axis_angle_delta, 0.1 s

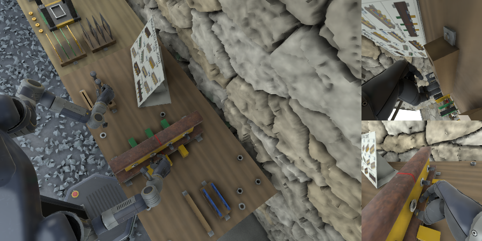R 456 -54 91, 0 71 -71, 100 1 0, 10, tips 15 29 124, 15 65 125, 6 43 74, -10 40 66, -21 39 60. L 414 441 82, 0 96 -29, -100 -1 0, 20, tips 15 -23 124, 15 -72 125, 6 -43 74, -10 -40 66, -22 -39 60. Base. Camera 321 -341 1286, 27 30 -91, 83 -55 7

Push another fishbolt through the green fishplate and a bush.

right position: 0.0 0.0 0.0; gripper: 1.0; thumb: 0.0 0.0 0.0; index: 0.0 0.0 0.0; middle: 0.0 0.0 0.0; ring: 0.0 0.0 0.0; little: 0.0 0.0 0.0
left position: -0.1 1.0 -0.3; rotation: -0.79 0.49 0.38 0.1; gripper: 2.0; thumb: 0.0 -0.1 0.0; index: 0.0 0.0 0.0; middle: 0.0 0.0 0.0; ring: 0.0 0.0 0.0; little: 0.0 0.0 0.0
base: 0.0 0.0 0.0
